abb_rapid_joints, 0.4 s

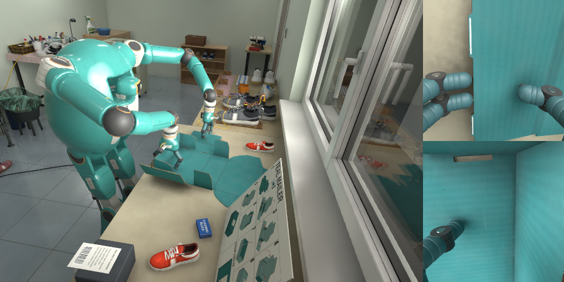R joints 79 35 -90 103 76 -72 -92, 353 -44 780, -6 0 -100, -100 2 6, 65, tips 0 -41 143, 12 41 143, -12 41 143. L joints 65 71 -84 99 -93 56 -50, 419 306 768, 0 -13 -99, -1 -99 13, 44, tips 0 32 130, 12 -29 130, -12 -28 130. Torso joints 483. Base. Camera 801 -932 1476, -23 84 -49, 95 30 6
T_ROB_R: MoveAbsJ [79.3,35.1,-89.5,103.5,76.1,-72.3,-91.9], vmax, fine, tool0;
T_ROB_R: g_MoveTo 64.9;
T_ROB_R: Set_thumb [0.0,-40.9,143.4];
T_ROB_R: Set_index [11.5,41.4,143.2];
T_ROB_R: Set_middle [-11.5,40.9,142.9];
T_ROB_L: MoveAbsJ [65.2,71.0,-83.6,98.9,-93.1,56.1,-49.6], vmax, fine, tool0;
T_ROB_L: g_MoveTo 43.5;
T_ROB_L: Set_thumb [0.0,32.2,129.7];
T_ROB_L: Set_index [11.5,-28.7,130.0];
T_ROB_L: Set_middle [-11.5,-28.1,130.0];
Set_torso [482.9];
Set_base [0.0,0.0,0.0];

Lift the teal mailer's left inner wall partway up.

T_ROB_R: MoveAbsJ [78.3,34.2,-89.9,100.8,77.9,-72.0,-94.5], vmax, fine, tool0;
T_ROB_R: g_MoveTo 68.1;
T_ROB_R: Set_thumb [0.0,-44.3,145.1];
T_ROB_R: Set_index [11.5,41.3,143.2];
T_ROB_R: Set_middle [-11.5,39.9,143.1];
T_ROB_L: MoveAbsJ [68.6,70.5,-84.8,103.1,-94.5,57.4,-43.5], vmax, fine, tool0;
T_ROB_L: g_MoveTo 46.2;
T_ROB_L: Set_thumb [0.0,31.8,129.6];
T_ROB_L: Set_index [11.5,-30.1,130.2];
T_ROB_L: Set_middle [-11.5,-31.0,130.3];
Set_torso [481.8];
